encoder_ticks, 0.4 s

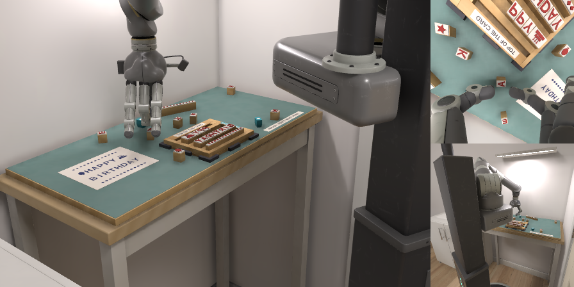R joints -71 69 -57 99 51 71 169, 522 291 921, -8 3 -100, -91 42 8, 25, tips 0 -26 158, 30 124 157, 0 23 161, -30 122 159. Torso joints 901. Base. Camera -675 661 1387, 84 -38 -39, -42 -91 -1
1242,2830,1403,3175,2629,2856,3974,25,0,-26,158,30,124,157,0,23,161,-30,122,159,901,0,0,2048

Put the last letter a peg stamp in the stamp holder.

1241,2828,1403,3181,2638,2850,3968,25,0,-26,158,30,123,158,0,23,161,-30,126,155,901,0,0,2048
